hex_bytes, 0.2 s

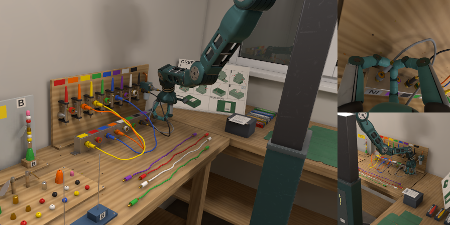R 22 523 1393, -12 98 -17, -43 -21 -88, 7, tips 0 -18 136, 6 3 135, -9 5 135. Base. Camera 1403, 3 32 95, 99 -10 0

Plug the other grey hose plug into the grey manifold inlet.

7997F47FD800800800FFF800800800800800800800800800800800800
